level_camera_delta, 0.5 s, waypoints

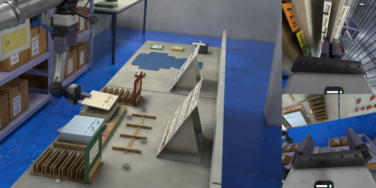R -230 322 1369, 0 100 0, -20 0 -98, 94. L -232 758 2068, 98 10 -18, 10 -99 -2, 6. Base. Camera 862, 2 33 94, 100 -6 0

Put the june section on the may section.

R500500500 L500507501500502499494 B500500500
